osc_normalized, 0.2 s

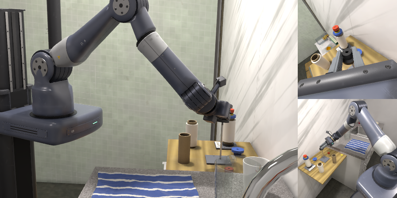R 613 219 165, 10 89 -45, 99 -12 0, 27. Base. Camera 941 -938 476, -46 86 -21, 88 47 1

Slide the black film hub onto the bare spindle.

[-0.001, -0.009, 0.000, 0.140, -0.015, -0.001, 0.68, 0.000, 0.000, 0.000]
